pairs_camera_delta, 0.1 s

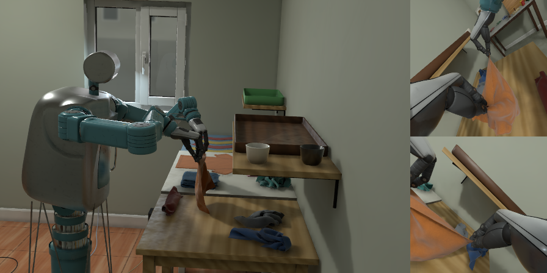R -31 81 1896, 28 94 18, 96 -27 -11, 0, tips 14 44 125, 24 48 125, 5 48 126. L -18 59 2100, 10 99 8, -52 -2 85, 0, tips 14 -38 125, 21 -48 125, 5 -50 125. Base. Camera 710, 4 -98 -21

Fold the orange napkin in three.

R: position x=+9 y=-8 z=-21 rotation rx=-0.1 ry=+0.1 rz=-0.7 thumb thumb_x=+3 thumb_y=+21 thumb_z=-8 index index_x=-5 index_y=-13 index_z=-6 middle middle_x=+0 middle_y=-8 middle_z=-4 | L: position x=+8 y=-9 z=-21 rotation rx=-0.1 ry=+0.2 rz=-1.0 thumb thumb_x=+4 thumb_y=-25 thumb_z=-11 index index_x=-2 index_y=+14 index_z=-6 middle middle_x=+0 middle_y=+8 middle_z=-4
